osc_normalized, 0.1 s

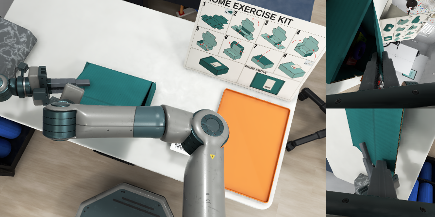R 470 254 937, 36 35 -86, -93 12 -35, 0. L 544 256 869, 44 -86 -26, 50 -1 86, 9. Base. Camera 317 -93 1767, 25 9 -96, 33 -94 0

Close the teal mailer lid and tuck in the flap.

[-0.021, 0.001, -0.069, 0.000, 0.000, 0.000, 1.00, 0.000, 0.000, 0.000, 0.000, 0.000, 0.000, 0.93, 0.000, 0.000, 0.000]
